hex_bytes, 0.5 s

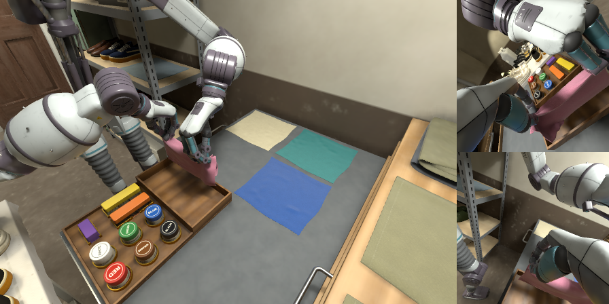R -231 428 605, -16 98 13, 67 1 75, 0, tips 23 66 148, 30 81 153, 6 65 152. L -77 427 495, 19 96 -18, 66 1 75, 0, tips 24 -56 152, 30 -76 153, 6 -61 155. Base. Camera 606, -1 64 77, 100 2 0

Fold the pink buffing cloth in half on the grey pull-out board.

7FEACE7E07F980D801FFF8008008008008008008008008007F1ADE7D67F87D6801FFC800800800800800800800800800800800800
